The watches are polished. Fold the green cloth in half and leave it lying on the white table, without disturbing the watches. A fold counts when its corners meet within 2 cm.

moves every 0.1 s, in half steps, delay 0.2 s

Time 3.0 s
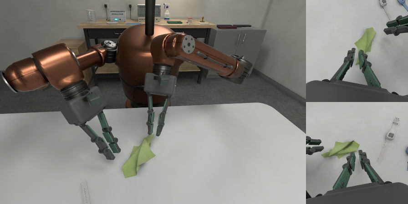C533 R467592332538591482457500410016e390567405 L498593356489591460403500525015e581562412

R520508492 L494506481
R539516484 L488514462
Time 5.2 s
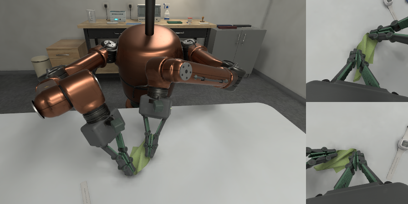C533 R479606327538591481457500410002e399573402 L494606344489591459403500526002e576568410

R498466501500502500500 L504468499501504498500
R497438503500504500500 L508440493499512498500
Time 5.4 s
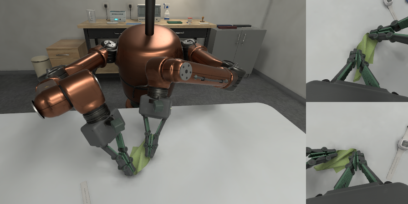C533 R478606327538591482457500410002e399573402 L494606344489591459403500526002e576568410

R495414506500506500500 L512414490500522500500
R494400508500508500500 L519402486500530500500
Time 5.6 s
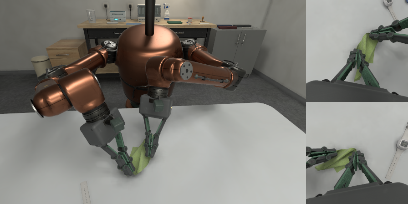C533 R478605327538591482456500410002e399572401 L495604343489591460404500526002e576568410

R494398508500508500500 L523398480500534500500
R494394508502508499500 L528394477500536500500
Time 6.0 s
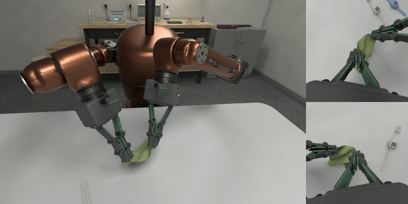C533 R477590328537591480453500412002e400565401 L498590341483591462409500541002e577561411

R494402506501508502500 L521402481498534501500
R495416506501506502500 L515416487498526501500
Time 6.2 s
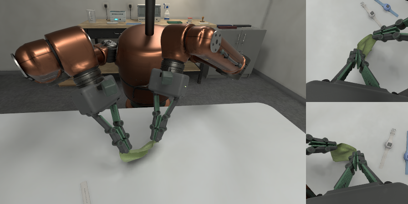C533 R477581329537591479451500413002e401560401 L500581339479591464414500550002e577557411

R497432505 L508432493
R499456502500502500500 L503454497
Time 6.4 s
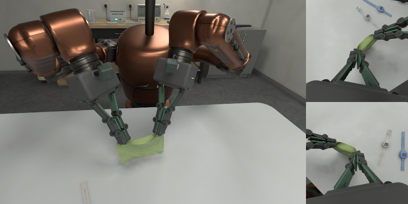C533 R476573329536591479449500414002e402555401 L502573337476591466419500558002e577553411

hold
hold
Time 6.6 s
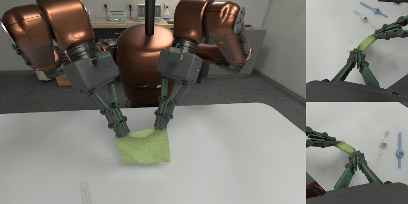C533 R476568329535591479448500414002e404552401 L502568337474591467421500562002e576549412

hold
hold
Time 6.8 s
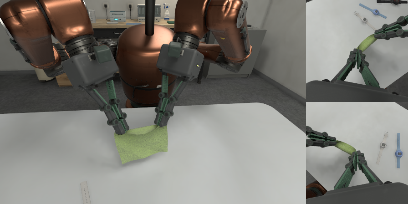C533 R476566329535591478448500415002e404550401 L502566337474591467422500562002e575548412

R501498502
hold
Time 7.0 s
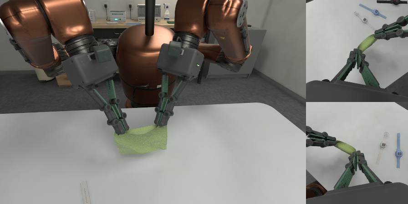C533 R476566329536591478448500415002e404550401 L502566337474591467421500562002e575548412

R501498502
hold
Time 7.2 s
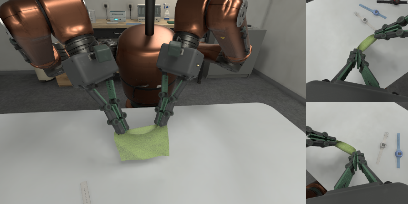C533 R476566329536591478448500415002e404550401 L502566337474591466421500562002e575548412

hold
R501498502
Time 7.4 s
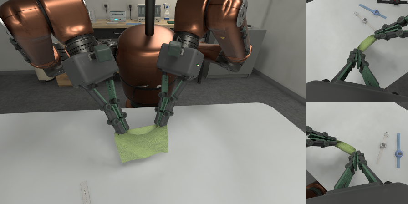C533 R476566329536591478448500415002e404550401 L502566337474591466421500562002e575548412

hold
hold
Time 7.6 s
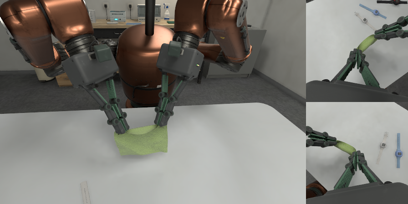C533 R476566329536591478448500415002e404550401 L502566337474591466421500562002e575548412

R495516516 L496516516502500499500
R491532532501500502500 L491532532
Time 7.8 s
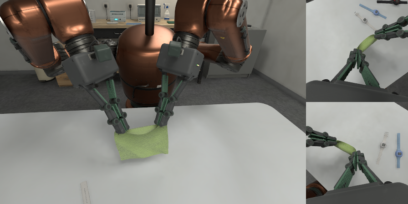C533 R476566329536591478448500415002e404550401 L502566337474591466421500562002e575548412

R484546551 L487546552
R482550564503500503500 L482550564502500499500
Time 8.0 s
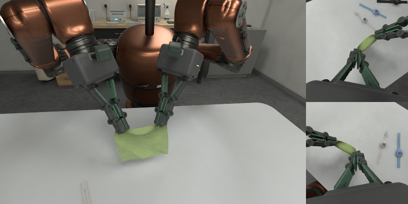C533 R476567330535591478448500415002e404550401 L502567338474591467421500562002e575548412

R480548573 L480548573504500499500
R482548577 L479546575
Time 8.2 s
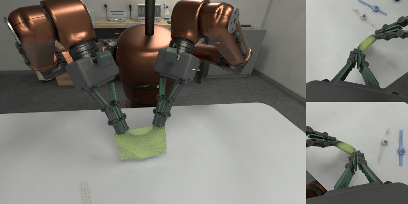C533 R475571334535591478448500415002e400553402 L501571341474591467421500562002e577550412

R480548577502500501500e442540524 L479548575503502497500
R480550577503500503500 L479548575503502497500e518536503
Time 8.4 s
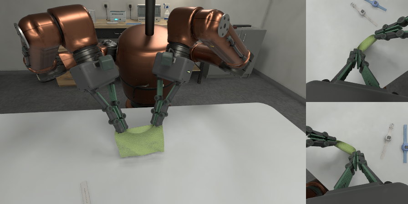C533 R473575340534592478448499415002e395556404 L499575347475591467421500562002e580553412

R481554575 L480552573
R481556568 L481552568504500499500
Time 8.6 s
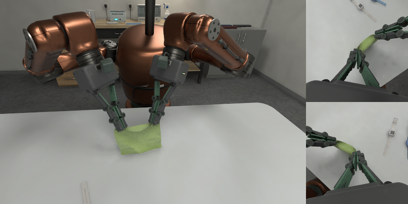C533 R472579346534592479448499415002e390559406 L498579353475591468421501562002e582555413

R485556559 L485552559504500499500
R487550546502498501500 L487546548504500499500
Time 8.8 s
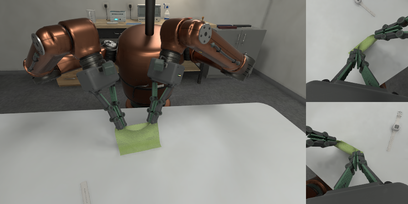C533 R470583352533592479447499415002e386562408 L496583359476592468422501562002e583558413

R492534530 L490532530
L495516516
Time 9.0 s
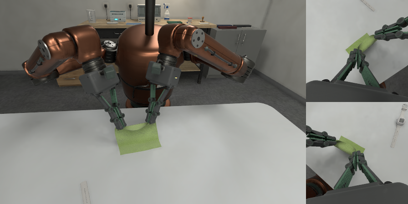C533 R469587356533592479447499415002e382564410 L495587363476592469421501562002e584561413

R500506506502500501500
hold
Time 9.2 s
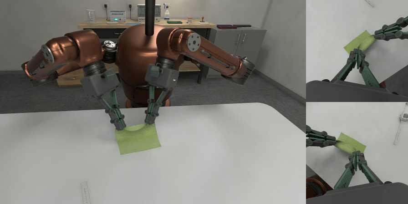C533 R468590358532592480448499415002e379566411 L494589365476592469421500562002e585563413

L501500502
hold
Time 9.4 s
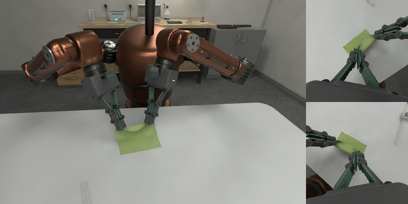C533 R468591359532593480448500415002e379566412 L494590366476592469421500562002e585563413

R500500500 L502502499
R507506488 L510510484
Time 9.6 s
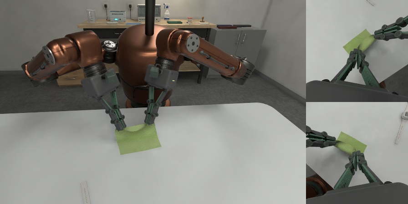C533 R468591359532593480448500415002e379566411 L494590366476592470421500562002e585563413

R515516473 L520520469500502500500
R519530461499502498500 L525534457
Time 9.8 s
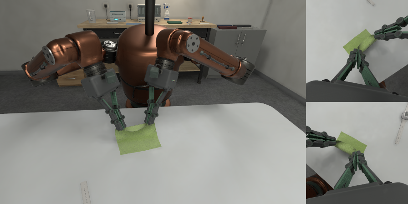C533 R468591359532593480448500415002e379566411 L494590366476592470422500562002e585563413

R520542456 L525546453498502501500
R516552462 L521556458
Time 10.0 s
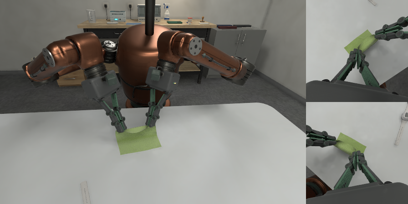C533 R469592356532593481448500415002e380567411 L496592363476592470422500562002e585564413

R512558469 L517562466496502501500
R508556479 L512558478
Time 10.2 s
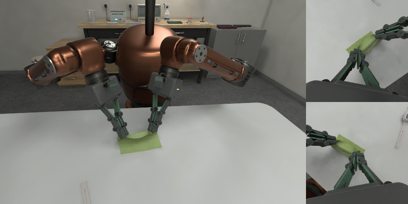C533 R471596353532593480447500415002e382568410 L497595360476592470422500563002e586566414

R505548488 L507550488
R503532495 L503532495
